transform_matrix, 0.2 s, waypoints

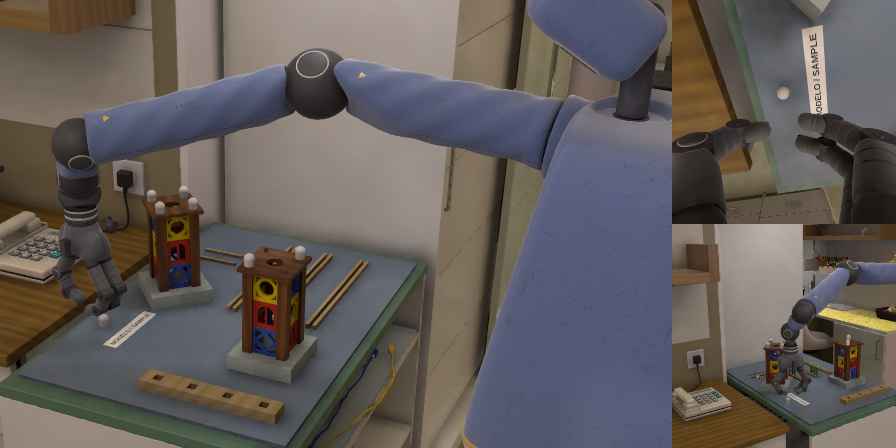R 990 109 66, -1 0 -100, -100 -2 1, 29, tips 0 -27 159, 15 25 160, -15 25 160. Base. Camera -288 1128 930, 53 -75 -39, -81 -58 4
matrix: 0.015 -1.000 -0.009 0.990 -1.000 -0.015 0.002 0.109 -0.002 0.009 -1.000 0.066; gripper: 0.029; thumb: 0.000 -0.027 0.159; index: 0.015 0.025 0.160; middle: -0.015 0.025 0.160
base: 0.000 0.000 0.000

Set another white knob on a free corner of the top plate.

matrix: 0.015 -1.000 0.004 0.991 -1.000 -0.015 -0.001 0.109 0.001 -0.004 -1.000 0.057
